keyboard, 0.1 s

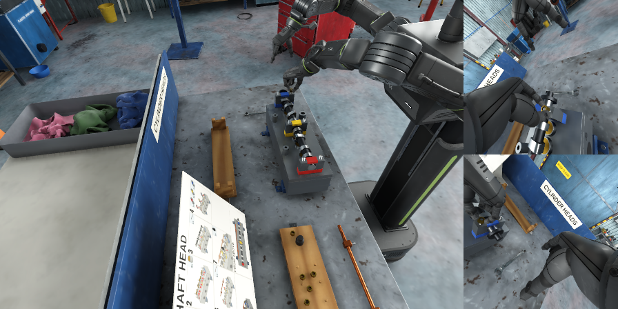R 164 521 1023, 0 100 0, -93 0 -36, 57, tips 13 -9 104, 13 85 105, 5 36 62, -8 34 55, -18 33 50. L 186 576 870, -4 100 3, 76 5 -64, 2, tips 13 -30 104, 14 -51 105, 5 -38 53, -8 -36 47, -18 -35 43. Base. Camera 773, -6 73 68, 100 9 0

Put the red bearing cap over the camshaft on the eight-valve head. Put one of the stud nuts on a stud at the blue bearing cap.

L> x1
